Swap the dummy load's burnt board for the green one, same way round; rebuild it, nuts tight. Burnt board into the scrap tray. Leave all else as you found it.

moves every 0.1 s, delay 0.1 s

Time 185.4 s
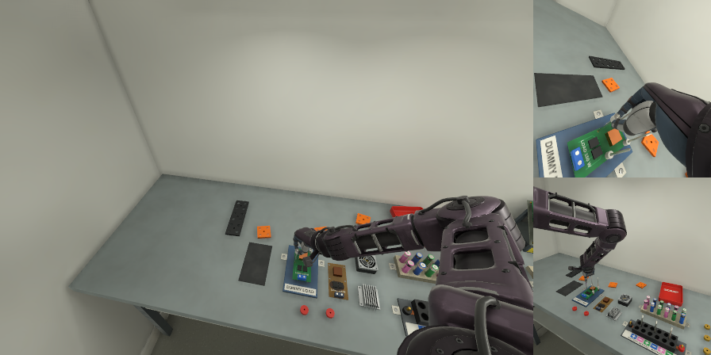C542 R526666347488599502456493589000t513531605i513550605m506537555r492535549l482535544e585577304

R499523500
R500519499
R500512499
R500506499t500506498i501494498
Rt500502500i500498500
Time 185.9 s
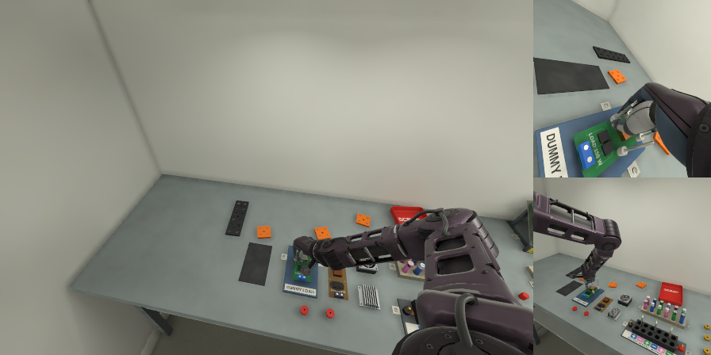C542 R526677347488599502456493589000t513531605i513550605m506537555r492535549l482535544e581584304

R499500500t500499500i500501500
Rt500497500i500503500
Rt500495500i500505500
Rt500492499i500506499m500500502r500500502l500500501
Rt500495500i500503500m500501503l501498503
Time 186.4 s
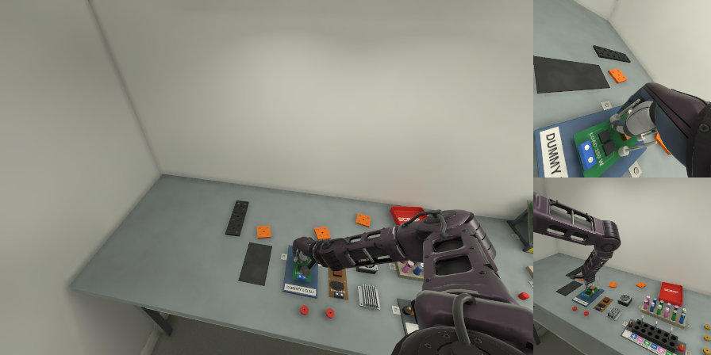C542 R526678347488599502456493589004t513528605i513552605m506537555r492535549l482535544e580585304

Rm499501503r500498503
Rm499501503r500498503l500499502
Rr500499504l500500501
Rm500500502l500499502
Rl500500503
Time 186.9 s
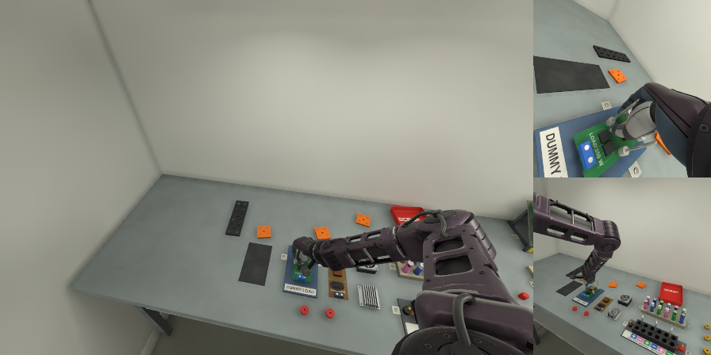C542 R526678347488599502456493589011t513523605i513556605m505538559r492533553l482533547e580585304

Rl500500501
R499498499m500500501l500500501
R499489499
R499479499m500499501
R499468499
R499462499
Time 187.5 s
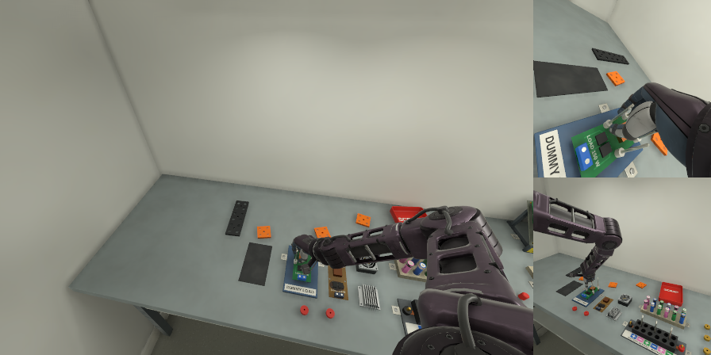C542 R526673347488599502456493589011t513523605i513556605m505538561r492534555l482532550e582582304

R500467499m500499501
R500476499
R499486499m500500501
hold
hold
